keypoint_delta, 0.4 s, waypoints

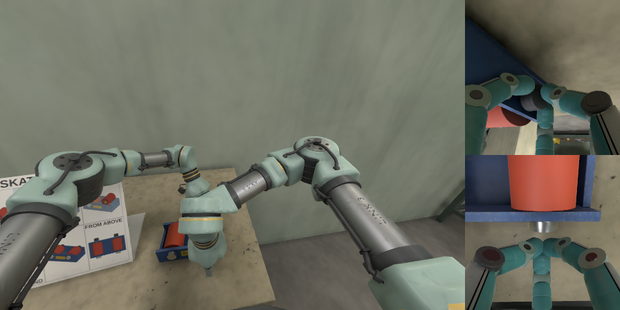R -64 474 243, -2 98 17, 93 9 -36, 0, tips 0 -7 147, 6 4 147, -7 3 147. L -87 474 396, 37 87 -34, 2 36 93, 14, tips 0 7 146, 18 -7 146, -18 -7 146. Base. Camera 514, 0 48 88, 100 0 0

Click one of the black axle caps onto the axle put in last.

R501494492499499500500499500t500504499i495496498m505497497 L500500499500502504500498495t500502500i502499500m498499500 B500500500
